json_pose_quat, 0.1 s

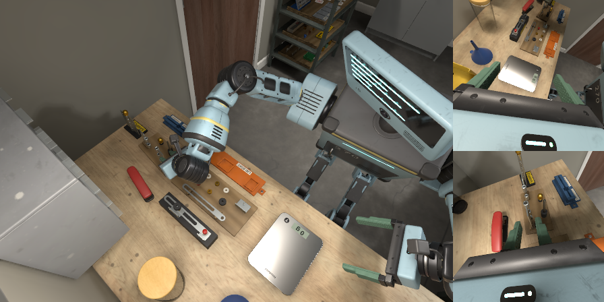R 538 -565 139, -17 -77 -62, -98 22 1, 28. L 523 37 303, 8 -76 -64, -100 -10 0, 110. Base. Camera 813 -126 917, -45 -31 -84, -57 82 0
{"right": {"position": [0.538, -0.565, 0.139], "rotation": [0.343, 0.565, -0.700, 0.271], "gripper": 0.028}, "left": {"position": [0.523, 0.037, 0.303], "rotation": [0.284, 0.671, -0.609, 0.315], "gripper": 0.110}, "base": [0.000, 0.000, 0.000]}

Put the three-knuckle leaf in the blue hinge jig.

{"right": {"position": [0.534, -0.587, 0.117], "rotation": [0.341, 0.564, -0.700, 0.275]}}
